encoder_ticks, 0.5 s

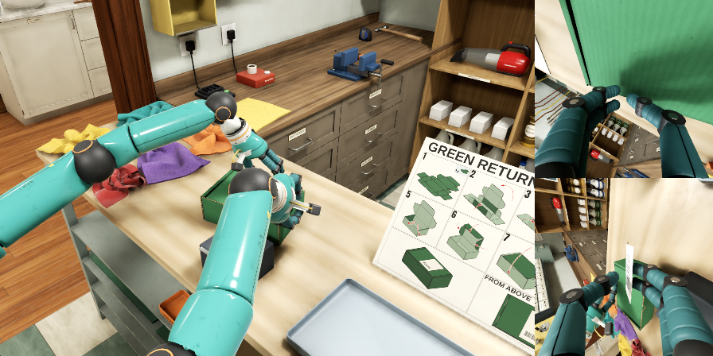R joints 141 42 -85 64 94 -50 -159, 742 62 1029, 61 47 -63, -50 -38 -78, 14, tips 0 -15 145, 12 16 147, -12 15 147. L joints 131 53 -76 37 95 -76 -40, 792 265 957, 46 -12 -88, -50 78 -37, 8, tips 0 12 145, 12 -13 146, -12 -12 147. Torso joints 299. Base. Camera 377 -540 1555, 37 75 -55, 89 -46 -2
3655,2530,1086,2781,3113,1482,239,14,0,-15,145,12,16,147,-12,15,147,3540,2653,1178,2474,3125,1183,1597,8,0,12,145,12,-13,146,-12,-12,147,299,0,0,2048

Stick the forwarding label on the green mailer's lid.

3653,2532,1093,2766,3124,1471,215,13,0,-15,144,12,14,147,-12,15,147,3533,2650,1177,2468,3125,1185,1592,24,0,28,149,12,-13,147,-12,-14,147,298,0,0,2048
